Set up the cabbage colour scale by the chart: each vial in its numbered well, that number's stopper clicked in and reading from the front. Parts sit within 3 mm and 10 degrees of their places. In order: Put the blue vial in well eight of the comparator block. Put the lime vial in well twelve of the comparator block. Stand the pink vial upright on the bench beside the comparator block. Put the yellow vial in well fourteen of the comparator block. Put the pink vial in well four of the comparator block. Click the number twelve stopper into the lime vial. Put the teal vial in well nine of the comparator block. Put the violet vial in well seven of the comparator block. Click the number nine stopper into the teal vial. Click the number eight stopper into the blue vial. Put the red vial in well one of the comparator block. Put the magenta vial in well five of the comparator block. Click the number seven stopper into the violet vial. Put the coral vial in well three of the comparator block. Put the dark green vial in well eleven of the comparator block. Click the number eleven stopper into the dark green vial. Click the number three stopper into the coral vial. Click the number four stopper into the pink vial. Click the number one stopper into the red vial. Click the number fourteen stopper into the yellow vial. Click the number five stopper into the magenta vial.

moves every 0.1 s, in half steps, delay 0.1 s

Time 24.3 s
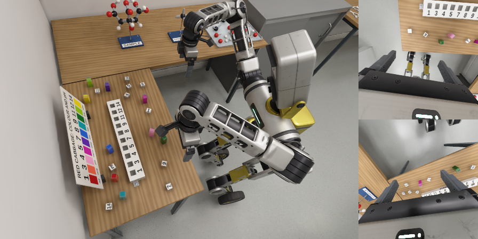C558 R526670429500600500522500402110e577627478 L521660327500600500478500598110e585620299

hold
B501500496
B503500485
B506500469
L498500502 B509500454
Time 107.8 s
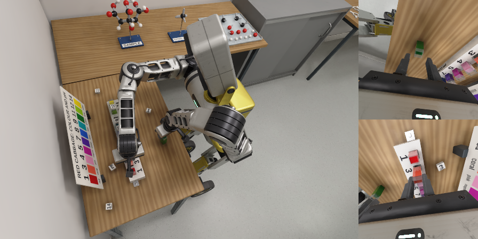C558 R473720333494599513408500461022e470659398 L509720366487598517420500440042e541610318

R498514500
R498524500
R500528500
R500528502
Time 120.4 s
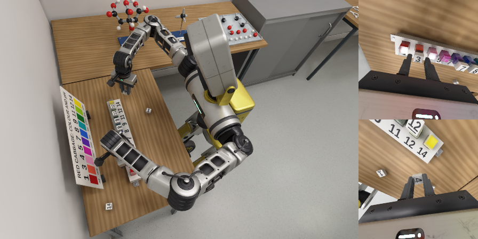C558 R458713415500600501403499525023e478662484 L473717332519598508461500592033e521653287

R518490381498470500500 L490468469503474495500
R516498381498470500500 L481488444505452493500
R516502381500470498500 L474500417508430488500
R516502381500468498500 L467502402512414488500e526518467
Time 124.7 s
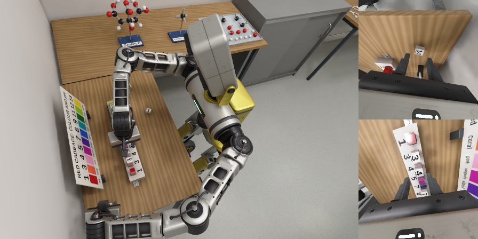C558 R470713346499600501406499465044e463656419 L457729289493589545401500485044e531667273

R527500599509526502500e496478574
R529500611511528502500
R532500614513530502500
R532500614512532500500
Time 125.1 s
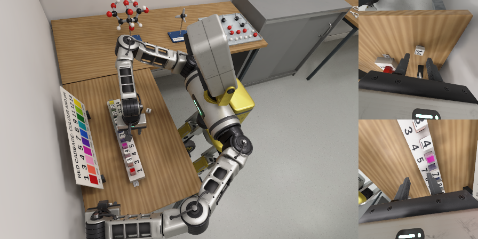C558 R476713370498600508401499486044e462652436 L457729289493589545401500485044e531668273

R532502614510532500500
R532512614512530500500
R531528612512530498500e518506586
R530554602510528498500e517522578
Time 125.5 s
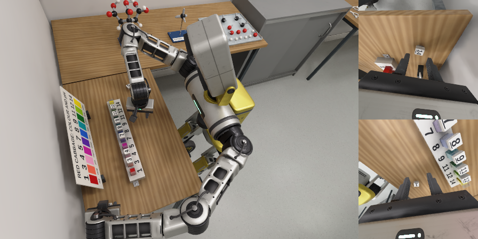C558 R482715391500599515400499506044e465652455 L457729289493589545401500485044e531668273

R527572591508524499500
R521566565508518499500
R511546539506510499500
R505524517502504500500
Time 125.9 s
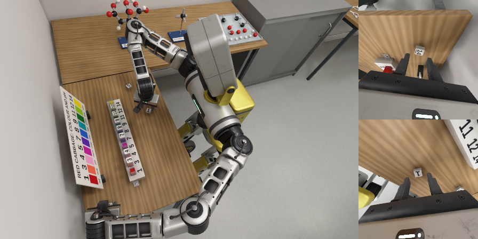C558 R487728409504598520402500522044e467660466 L457729289493589545401500485044e531668273

hold
hold
hold
hold
R500520500
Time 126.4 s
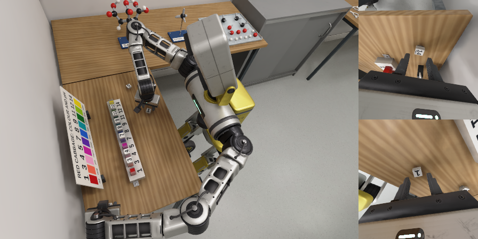C558 R487729409504598520403500523044e467660467 L457729289493589545401500485044e531668273

R500538498
R500536498
R500522498500500500469
R500510500
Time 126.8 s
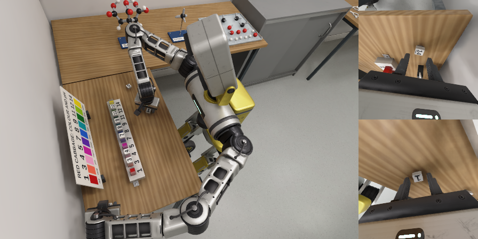C558 R487736409504598520403500522044e466664465 L457729289493589545401500485044e531668273

R500504500
hold
R500502500
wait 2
R500494500
R500482498500498500500
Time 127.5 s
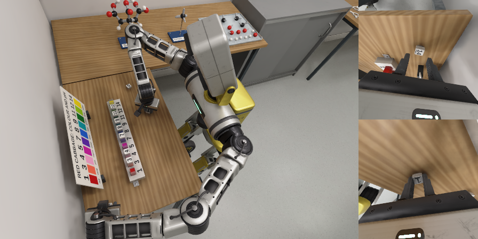C558 R487736409505598520403500523023e466664465 L457729289493589545401500485044e531668273

R498448488500492500500
R495418474500480500500
R493404450500462500500e497440452
R490408427502446500500
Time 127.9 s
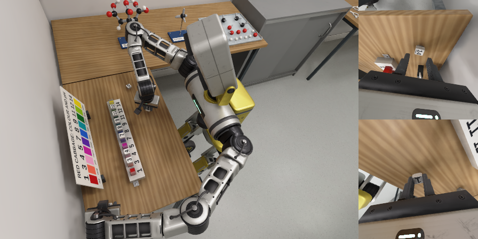C558 R486721404501598520400500508023e466655461 L457729289493589545401500485044e531668273

R486436405502430500500
R486468393500418500500
R484490385500414500500
R484498383498414500500e496500395
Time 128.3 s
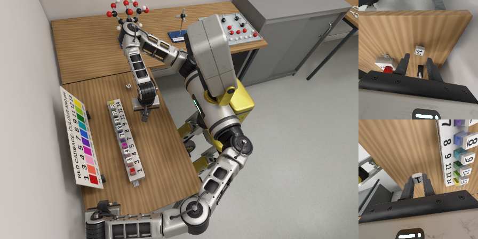C558 R484712385492598520408500460023e463650438 L457729289493589545401500485044e531668273

R484502383498414500500e502504404
R484502383498414500500e506510411
R484502381498414500500e511514417
R484502381498414500500e514516422
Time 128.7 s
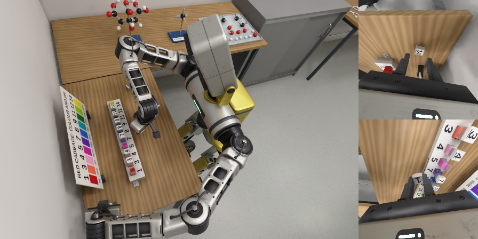C558 R481712360482598511449501414023e464652419 L457729289493589545401500485044e531668273

R484500381498414500500e516520426
R486502383498414500500e520518431
R488504394498422500500
R489508410498434500500
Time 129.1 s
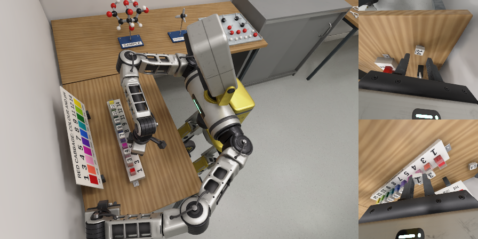C558 R478712333480598498515501401023e469655403 L457729289493589545401500485044e531668273

R490516437498454500500
R493524461498472502500
R495518483498486502500
hold
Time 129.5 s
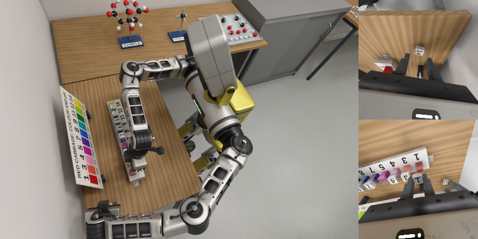C558 R477715323480598492538500408023e471659398 L457729289493589545401500485044e531668273

R498502500
hold
hold
hold
R500508500
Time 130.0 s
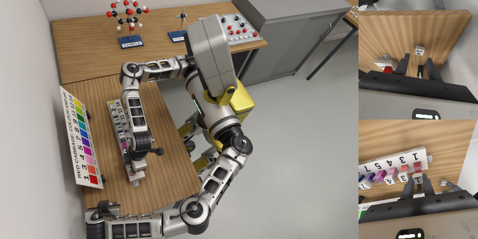C558 R477716323480598492539500408023e471659398 L457729289493589545401500485044e531668273

R502516498
R502522498
R500524498 L500504500
R498530500 L500520500
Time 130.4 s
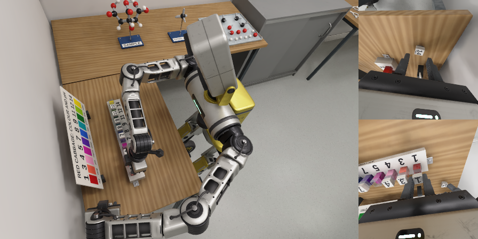C558 R477721323480598492539500408023e470661397 L457729289493589545401500485044e531668273

R498534500 L498538500
R498534500 L498536500
L498524498500500500469
R498520500 L498512498
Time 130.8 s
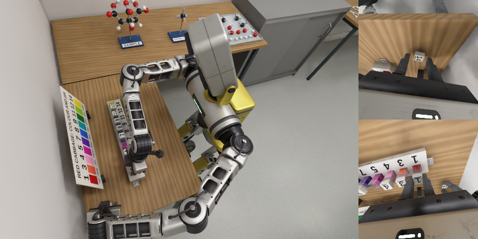C558 R477721323480598491539500408023e470662397 L457735289493589545401500485026e531671273

R500506500 L498508498
R500502500
R500500500502500498510
hold
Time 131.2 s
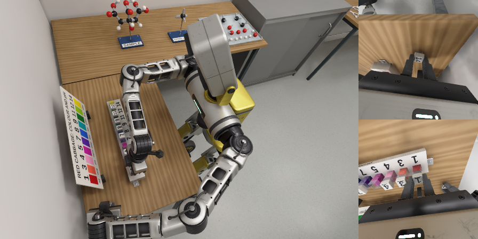C558 R477721323481598492539500408025e470662397 L457735289493589545401500485023e531671273

R500498500500500500500 L500506498
R500490500 L500500498
R498482500 L500486498
R498476500 L500452502
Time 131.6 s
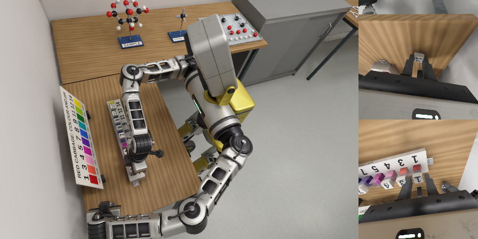C558 R477719323481598492539500408033e470661397 L457734289493589545401500485023e531670273

R500474502500502500511 L500416510500498500500
R499482516500504500500 L496398531
R495492536500510498500 L492394554500496500500e500440510
R487500570501518496500 L487404584500496500500e495438519
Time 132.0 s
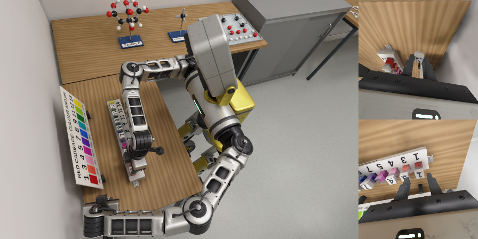C558 R476715326481598493535500407044e469658401 L456715295492589545401500483023e532660273

R484500599501528496500 L485420605500494500500
R482502617503532493500 L485454615502494498500
R479500624503534493500 L484482619502494500500
R477500626501536494500 L484498619502494500500
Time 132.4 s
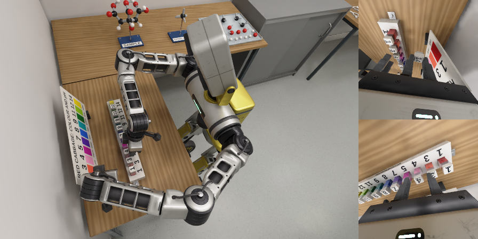C558 R472715349484599497514500401044e462658420 L453704318491589544402500479023e528652279

R479500628501536494500 L484498621500492500500
R481502628501536494500e499500622 L484500621500492500500e465478549
R479502626501536494500e511502622 L484500619500494502500
R479500626501536494500e521508624 L483500617500494502500
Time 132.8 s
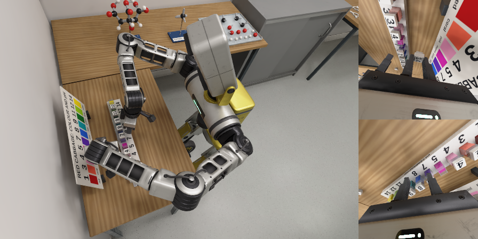C558 R468715376488599501488499401044e462658447 L449703344488589544403500474023e521648289

R479500626501534494500e532516628 L482500619500494500500
R479500628499534494500e547520628 L482500619502492500500
R481500626499536492500e558524623 L484500619502492500500
R481500624499536494500e569528615 L484498619500494502500
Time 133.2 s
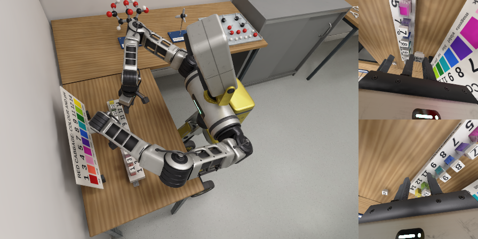C558 R463715406494600502460499408044e471662474 L445703372486589543405501468023e512646305

R479502624499534494500e579530607 L484500619500494502500
R479508626499534494500 L484504619500492500500
R481518624499536494500 L483510617500492500500
R480544618497534496500 L486532609500494502500
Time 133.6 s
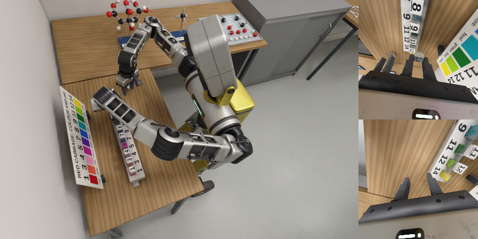C558 R459718433498600501438500422044e489670495 L442705398484589542407500464023e506648326

R482566607497530496500 L487552594500496502500
R487562582500522498500 L490554567500496502500
R492544552500514498500 L493542540e489548529
R494522523500508500500 L497522515e489538506
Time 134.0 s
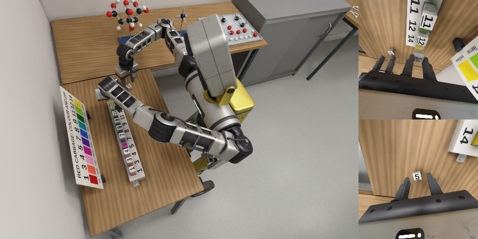C558 R457729447500600500428500431044e503675503 L440714410482589542408500462023e504657339

R497508507 L499508504
L500500500
hold
hold
hold
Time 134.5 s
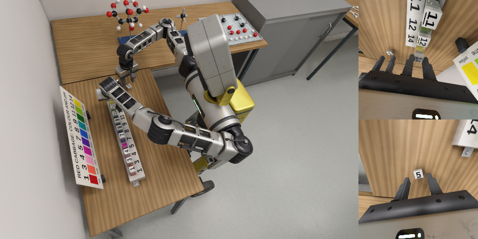C558 R456730448500600500427500432044e503675503 L440715410482589542408499462023e503659339

R500500498
hold
R500500498
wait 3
L500506500
L500514502
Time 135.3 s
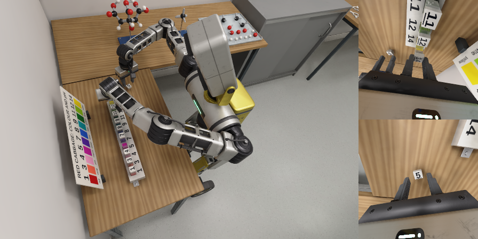C558 R456730448500600500427500432044e503675503 L440716410482589542408499462023e503660339

L500520502
L500524502e495522497
L498530502e493540495
R500504500 L497532505e493558495
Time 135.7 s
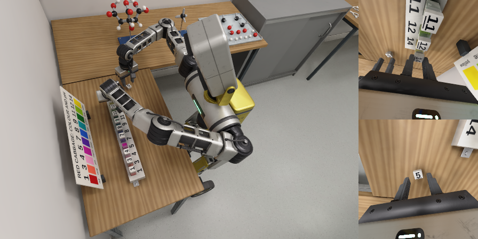C558 R456730448500600500427500432044e503675503 L440719411482589542408499461023e502664338

R500522500 L499534504e494552501
R498538500
R498536500 L498520502
R496522501500500500469 L500508500
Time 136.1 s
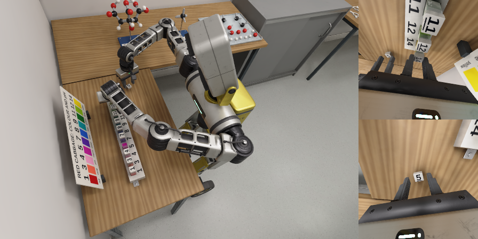C558 R457735448500600500427500432044e503676503 L440720411482589543408499461023e502669337

R498510500 L500504498
L500504498500500498513
R500502500 L500502500
L500498500
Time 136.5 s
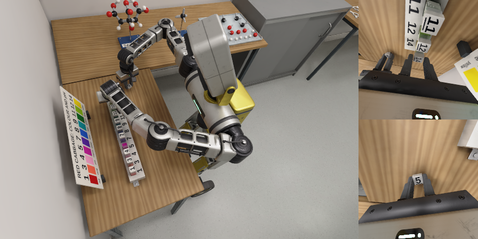C558 R457736448500600500427500432023e503676503 L440720411483589542408500461036e502669338

L500490500
L500478498
R500496500 L502448498500498500500
R500482498 L506418491498494500540
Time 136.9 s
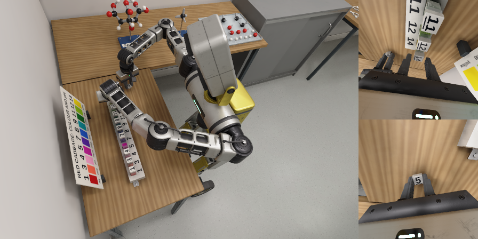C558 R457736448500600500427500432023e503676503 L440717410483589542408500461036e502666337

R499448494500504500500 L521400470496484499540
R501418486500508500500 L539400446493472495540
R504402458500524498500 L556422420490460492538
R507404428500542498500 L569452403488452490500
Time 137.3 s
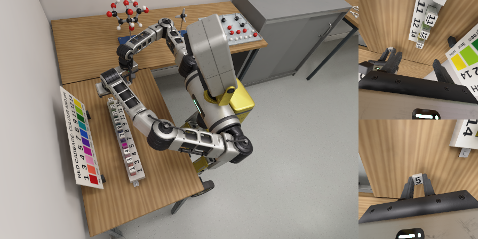C558 R457724445499600500424500436023e500674501 L446696402478591536415500448095e506650326

R509430399500558500500e421458448 L576480394488446488500
R510460380500568500500e412454433 L578496394488446488500
R510484372500574500500 L578504394489446486500
R512498370498576498500 L580504393491446483500
